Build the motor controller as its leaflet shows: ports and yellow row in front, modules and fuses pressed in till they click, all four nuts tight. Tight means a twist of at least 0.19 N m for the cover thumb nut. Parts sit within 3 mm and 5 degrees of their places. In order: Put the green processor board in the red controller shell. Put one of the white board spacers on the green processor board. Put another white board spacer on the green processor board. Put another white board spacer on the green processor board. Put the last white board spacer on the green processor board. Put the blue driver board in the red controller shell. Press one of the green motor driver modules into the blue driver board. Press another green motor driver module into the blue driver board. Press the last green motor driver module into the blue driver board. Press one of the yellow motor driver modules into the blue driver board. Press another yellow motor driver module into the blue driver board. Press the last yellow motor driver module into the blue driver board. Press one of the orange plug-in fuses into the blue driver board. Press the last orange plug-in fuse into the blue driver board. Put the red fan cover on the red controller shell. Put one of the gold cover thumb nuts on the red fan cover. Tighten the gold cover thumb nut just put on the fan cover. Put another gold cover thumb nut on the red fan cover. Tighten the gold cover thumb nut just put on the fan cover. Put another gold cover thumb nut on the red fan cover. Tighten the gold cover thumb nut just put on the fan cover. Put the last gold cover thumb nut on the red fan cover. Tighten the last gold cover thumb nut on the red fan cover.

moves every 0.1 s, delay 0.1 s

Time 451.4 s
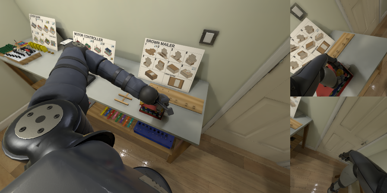C551 R634571226500600500562500578096t515488623i521606624m504606625r487607622l472604602e604582156 L520631339497600498422497437015t518468624i524438625m506437625r490460562l479460556e433557353 E538550

L499499500499542500500t500467484i497518493m499518491r500500497l500500498
L499499501499538500500t499469485i498517493m499517492l500500498
L499499501500532499500t499471487i499516494m499516493r500499497l500500498e506476501
L499499501500527499500t499473488i499515494m499515493l500499498
L500499502500525500500t499474489i498514495e507491502
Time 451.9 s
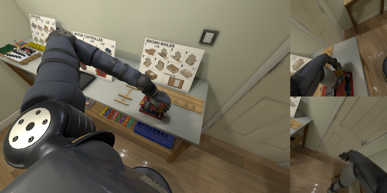C551 R634572226500600500562500578096t515488623i521606624m504606625r487607622l472604602e604583156 L520632339497600500400497502015t517468624i524438625m507437625r491459558l479460553e427546351 E538550

L500499502500525500500t498476490i497512496m499514494r499499498e501508501
L500499502500528500500l500499499e498519501
L500499502500532500500t498476491r499499499e504523503
L500499502499534500500r500498499
L501499502499540500500t498476490i498514495
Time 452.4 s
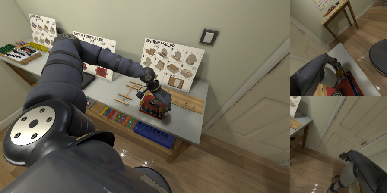C551 R634571226500600500562500578096t515488623i521606624m504606625r487607622l472604602e604583156 L520632340497600502415497552016t517468624i524438625m506437625r490458556l478458551e430550353 E538550

L501499501500548500500
L501499501500553500500e540508509
L502499501499555500500
L502499501499556500500t499474489m499515493e550501506
L502499500500555500500
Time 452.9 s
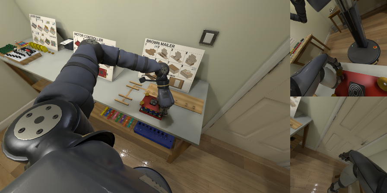C551 R634572226500600500562500578096t515488623i521606624m504606625r487607622l472604602e604583156 L520632340500600502488498599016t516469624i524439625m506437625r490457556l478458551e446555356 E538550

L502498500501555501500e545498500
L502499499501555501500
L502499499500555501500e539494497
L502498499500555500500
L502498498500556500500t499472488e528490496
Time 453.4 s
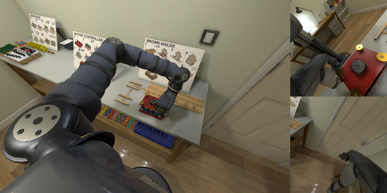C551 R634571226500600500562500578096t515488623i521606624m504606625r487607622l472604602e604581156 L520630340503600502577497564015t516469624i524439625m506437625r490457556l478458551e468553356 E538550

L502499498500555501500m500515493
L501499498501541501500
L501498497501520500500
hold
hold
